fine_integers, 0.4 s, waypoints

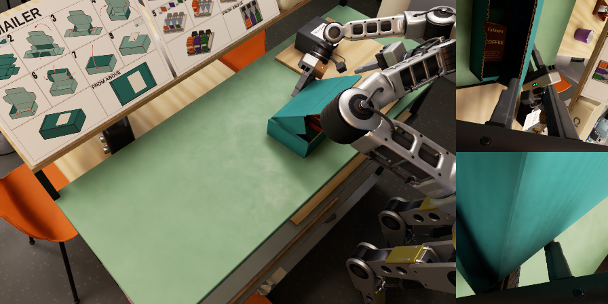R 580 0 40, 2 71 -71, 2 71 71, 26. L 401 13 232, 71 -2 -71, 71 -2 71, 30. Base. Camera 183 797 925, 38 -44 -81, -76 -65 0
57975,24,3974,424,28953,11962,2621,40051,1273,23233,17795,17332,7232,3021,0,0,0

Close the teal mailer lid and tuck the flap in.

57975,-13,4051,426,28953,11960,2621,41708,1104,20318,17716,16743,7439,4421,-3,6,6
